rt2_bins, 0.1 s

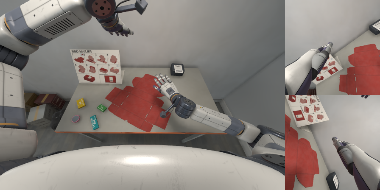R 495 -142 995, 59 -11 -80, 71 55 45, 28, tips 55 104 74, 26 141 100, 5 154 102, -18 145 97, -40 120 88. L 538 89 1253, 0 0 -100, -100 0 0, 28, tips 55 -104 74, 26 -141 101, 4 -153 103, -18 -145 98, -40 -123 85. Base. Head 0 56. Camera 121 0 1496, 56 0 -83, 0 -100 0

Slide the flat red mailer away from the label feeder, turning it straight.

0 112 130 114 138 150 112 180 128 128 128 128 128 128 128 128 128 128 128 128 128 128 128 128 128 128 128 128 128 179 128 128 128 128 128 128 128 128 128 128 128 128 128 127 128 128 128 128 128 128
